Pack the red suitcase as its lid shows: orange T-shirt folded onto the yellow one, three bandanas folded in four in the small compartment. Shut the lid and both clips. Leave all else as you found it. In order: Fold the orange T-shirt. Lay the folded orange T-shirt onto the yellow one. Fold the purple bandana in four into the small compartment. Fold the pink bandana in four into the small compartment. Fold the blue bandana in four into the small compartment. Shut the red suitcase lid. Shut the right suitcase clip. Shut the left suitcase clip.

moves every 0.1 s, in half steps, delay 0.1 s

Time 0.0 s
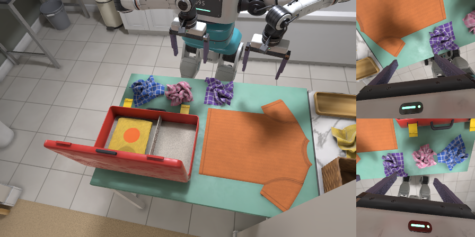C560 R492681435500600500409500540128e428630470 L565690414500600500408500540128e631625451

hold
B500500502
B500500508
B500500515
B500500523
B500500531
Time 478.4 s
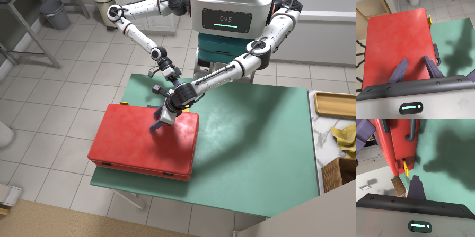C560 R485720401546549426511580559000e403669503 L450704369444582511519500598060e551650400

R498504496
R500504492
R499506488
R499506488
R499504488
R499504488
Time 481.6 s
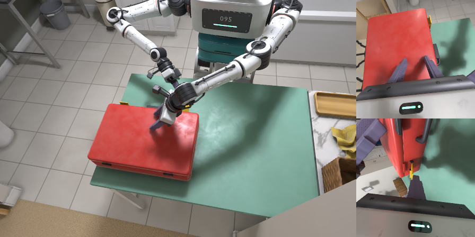C560 R486715395546549425511580559000e403669498 L450704369444582511519500598060e551650400

R498494492e500492492
R498494492e498496498
R498498494
R498496492
R498496492
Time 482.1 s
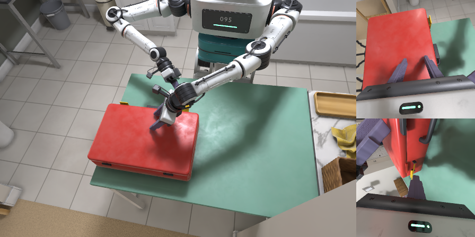C560 R485713393546549425511580559000e403667496 L450704369444582511519500598060e551650400

R498496492
R498496492
R498498492
R495498490
R495498490
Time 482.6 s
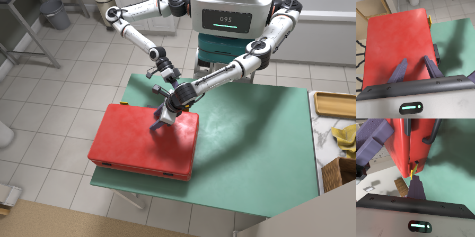C560 R485712392546549425511580559000e403667495 L450704369444582511519500598060e551650400

R497498490
R498498492
R497498490
R497498490
R497500490
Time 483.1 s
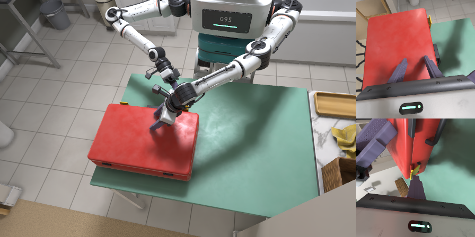C560 R485710390546549425511580559000e403667494 L450704369444582511519500598060e551650400

R495500490
R495500490
R495500490
R497500490
R498502492
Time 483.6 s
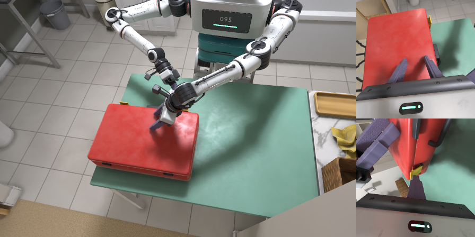C560 R484710388546549425511580559000e403666493 L450704369444582511519500598060e551650400

R497502490
R495502490
R495502488
R495502486
R495502486
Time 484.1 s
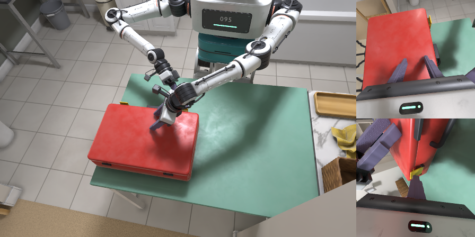C560 R484709387546549426511580559000e403666491 L450704369444582511519500598060e551650400

R495502484500500500500
hold
hold
hold
R492500499 L506508500
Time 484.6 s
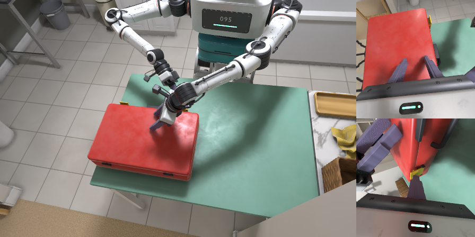C560 R484709386546549426511579560000e403666491 L450704369444582511519500598060e551650400

R489496511 L514484499
R485492521 L524464499
R488488529 L526452500
R488488527 L534462500500500496500
R484490525502502500500 L540472500500500494530
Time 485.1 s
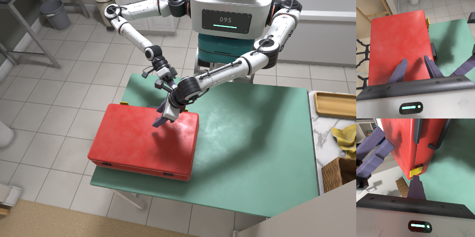C560 R481707391546549426511580559000e402664497 L455697369446584510519500598060e557645397

R482490525502504502500 L548476501500500494500e547466485
R477490523502504504500 L556478502500500494500
R473490522504504504500 L566480502500500492500
R469490522504506504540 L574482501499500490500
R469488522504506504540 L580484503498500492500
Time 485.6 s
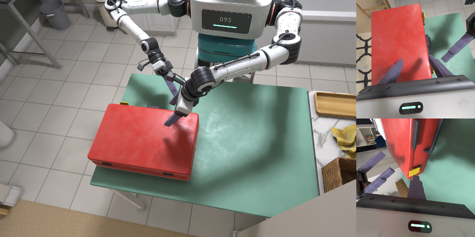C560 R475705397542552426511578561000e402661506 L470691369452587509518500598090e570637393

R467488522504504504540 L584484505498502492500e574472491
R463488522504504504540 L588488504499502490500e572472498
R461488520504506504540 L589490506499500490500e570476500
R461490520504506504540 L589494506499500490500e572484502
R459490521504506504529 L588496504499500490500e568488504
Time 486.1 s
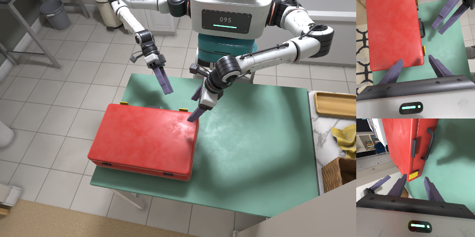C560 R465701403536556425512577563071e404657518 L493687371458591507518501598090e590630391

R457490519504506504500 L585500507501500490500e564492506
R459490519504506504500 L581500507500500492500e561492508
R461490518504506504500 L581500507500502492500e559494510
R461490518502506504500 L581500507499502490500e557492514
R461490516502506504500 L579502507499500490500
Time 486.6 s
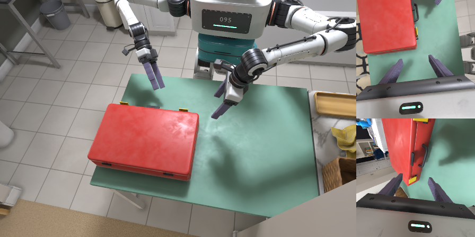C560 R454698408530560426513575565090e408655528 L516687372465594506519500598090e609627393

R461492516502504504500 L579500507499500490500
R463492516500504506500 L576500505500500492500
R463492516500506506500e514504527 L574500505500500492500
R465492516 L573500507500500492500
R465494514500504504500 L571500510500500492500
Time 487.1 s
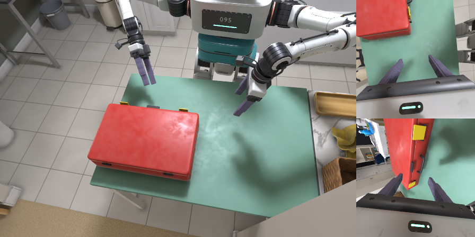C560 R444696413524562425513575565090e412655536 L537687374472596505518500598090e624628398

R467494512500504504500 L567500508500500492500e544500523
R467494512502506504500 L564500506500500492500e540500524
R469494512 L563502506500500492500e537506522
R471496512500504504500 L561502508500500492500e537508522
R473496510500504504500 L555500509498502494500
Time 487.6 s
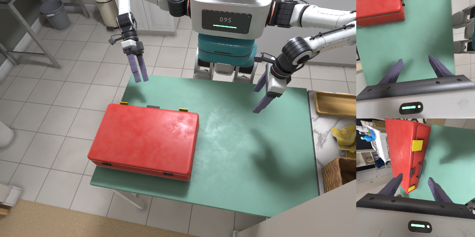C560 R435694416519563425513574566090e415655542 L555687377478598504518500598090e637629404

R474496508 L546500505498502494500
R484498505500502502500 L528500502500500496500
hold
R500500500
hold
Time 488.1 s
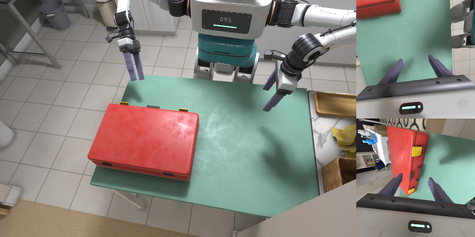C560 R431693418516563424513575565090e416655544 L563687378481598503519500598090e643631408

hold
hold
R502500502
R502498502
hold
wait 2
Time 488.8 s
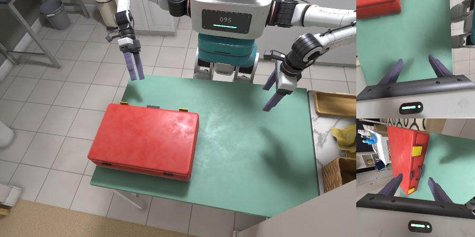C560 R431693418516563424513575565090e416655544 L563687378481598503519500598090e643631408

hold
hold
hold
hold
hold
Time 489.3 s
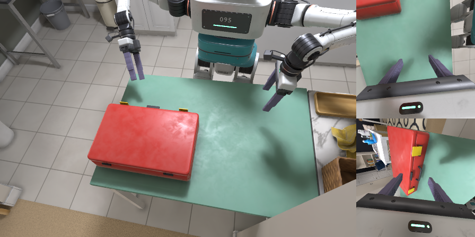C560 R431693418516563424513575565090e416655544 L563687378481598503519500598090e643631408

hold
hold
hold
hold
hold
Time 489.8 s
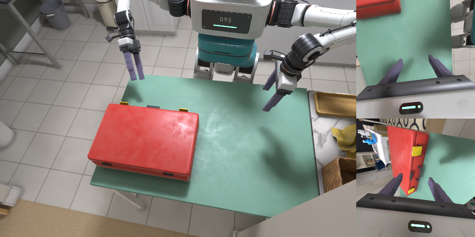C560 R431693418516563424513575565090e416655544 L563687378481598503519500598090e643631408

done
